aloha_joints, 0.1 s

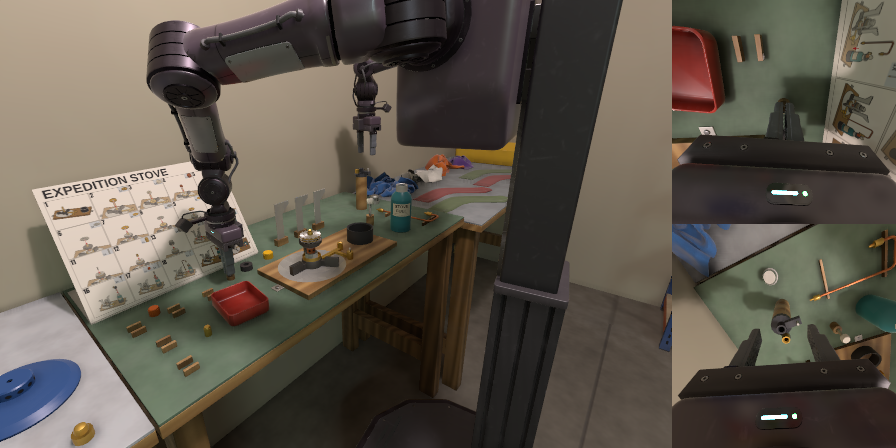R joints 114 67 -125 85 -78 10 43, 483 -458 222, 0 0 -100, -90 44 0, 62. L joints 83 26 -121 72 -56 4 31, 530 186 28, 0 0 -100, 95 -30 0, 2. Torso joints 838. Base. Camera -113 674 434, 51 -78 -36, -84 -54 -4
[1.440, 0.452, -2.104, 1.248, -0.971, 0.062, 0.544, 0.02, 1.982, 1.162, -2.175, 1.479, -1.360, 0.176, 0.745, 0.57, 0.838, 0.000, 0.000, 0.000]

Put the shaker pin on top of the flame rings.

[1.480, 0.475, -2.102, 1.302, -0.994, 0.060, 0.565, 0.00, 1.980, 1.162, -2.176, 1.480, -1.358, 0.175, 0.746, 0.57, 0.839, 0.000, 0.000, 0.000]
